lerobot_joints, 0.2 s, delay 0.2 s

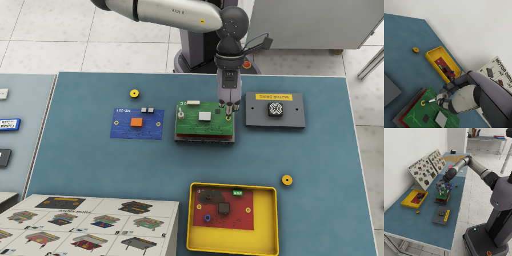R joints 140 70 49 121 -110 -80 80, 476 -266 152, 0 0 -100, 86 -51 0, 7, tips 12 29 105, 20 48 106, 5 49 105, -8 36 47. Torso joints 621. Base. Camera 711 -471 775, -34 13 -93, 47 88 -5
{"j1.pos": 139.7, "j2.pos": 69.6, "j3.pos": 49.0, "j4.pos": 121.1, "j5.pos": -110.0, "j6.pos": -79.9, "j7.pos": 80.1, "grip.pos": 9, "thumb_x.pos": 12.2, "thumb_y.pos": 28.8, "thumb_z.pos": 104.5, "index_x.pos": 20.0, "index_y.pos": 47.7, "index_z.pos": 105.7, "middle_x.pos": 4.7, "middle_y.pos": 48.9, "middle_z.pos": 105.1, "ring_x.pos": -8.3, "ring_y.pos": 35.9, "ring_z.pos": 47.0, "t1.pos": 621.4, "forward.pos": 0.0, "left.pos": 0.0, "turn_left.pos": 0.0}

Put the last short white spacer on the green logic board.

{"j1.pos": 138.9, "j2.pos": 69.7, "j3.pos": 48.3, "j4.pos": 121.6, "j5.pos": -111.1, "j6.pos": -79.2, "j7.pos": 81.1, "grip.pos": 0, "thumb_x.pos": 13.4, "thumb_y.pos": 41.9, "thumb_z.pos": 100.4, "index_x.pos": 18.3, "index_y.pos": 39.9, "index_z.pos": 102.9, "middle_x.pos": 4.6, "middle_y.pos": 43.5, "middle_z.pos": 102.8, "ring_x.pos": -8.3, "ring_y.pos": 35.9, "ring_z.pos": 46.9, "t1.pos": 621.4, "forward.pos": 0.0, "left.pos": 0.0, "turn_left.pos": 0.0}
